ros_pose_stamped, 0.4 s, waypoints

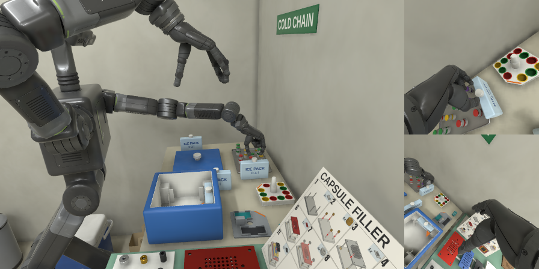R 378 -302 529, 0 0 -100, 100 0 0, 96, tips 15 -12 123, 21 106 124, 4 106 125, -13 107 122, -28 104 102. L 683 10 130, 0 1 -100, -97 22 0, 21, tips 15 -22 124, 15 -72 126, 7 -44 74, -10 -40 66, -22 -39 59. Base. Camera 235 -920 628, 20 91 -36, 97 -24 -6
right_pose: {position: {x: 0.3780, y: -0.3023, z: 0.5291}, orientation: {x: 0.707, y: 0.707, z: -0.001, w: 0.001}}
right_gripper: {position: 0.0960}
right_thumb: {thumb_x: 0.0150, thumb_y: -0.0120, thumb_z: 0.1231}
right_index: {index_x: 0.0211, index_y: 0.1056, index_z: 0.1242}
right_middle: {middle_x: 0.0040, middle_y: 0.1063, middle_z: 0.1253}
right_ring: {ring_x: -0.0125, ring_y: 0.1067, ring_z: 0.1216}
right_little: {little_x: -0.0281, little_y: 0.1044, little_z: 0.1022}
left_pose: {position: {x: 0.6831, y: 0.0101, z: 0.1299}, orientation: {x: -0.623, y: 0.782, z: 0.001, w: 0.003}}
left_gripper: {position: 0.0211}
left_thumb: {thumb_x: 0.0149, thumb_y: -0.0216, thumb_z: 0.1242}
left_index: {index_x: 0.0154, index_y: -0.0717, index_z: 0.1256}
left_middle: {middle_x: 0.0065, middle_y: -0.0437, middle_z: 0.0738}
left_ring: {ring_x: -0.0099, ring_y: -0.0400, ring_z: 0.0659}
left_little: {little_x: -0.0216, little_y: -0.0385, little_z: 0.0591}
base: {forward: 0.0000, left: 0.0000, turn_left: 0.000}

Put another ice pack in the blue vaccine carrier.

right_pose: {position: {x: 0.3782, y: -0.3024, z: 0.5290}, orientation: {x: 0.707, y: 0.707, z: -0.001, w: 0.001}}
right_thumb: {thumb_x: 0.0149, thumb_y: -0.0120, thumb_z: 0.1231}
left_pose: {position: {x: 0.6821, y: 0.0099, z: 0.1051}, orientation: {x: -0.623, y: 0.782, z: 0.001, w: -0.002}}
left_gripper: {position: 0.0147}
left_thumb: {thumb_x: 0.0149, thumb_y: -0.0266, thumb_z: 0.1242}
left_index: {index_x: 0.0152, index_y: -0.0652, index_z: 0.1256}
left_middle: {middle_x: 0.0057, middle_y: -0.0436, middle_z: 0.0745}
left_ring: {ring_x: -0.0099, ring_y: -0.0400, ring_z: 0.0660}
left_little: {little_x: -0.0213, little_y: -0.0386, little_z: 0.0592}
base: {forward: 0.0000, left: -0.0001, turn_left: 0.000}
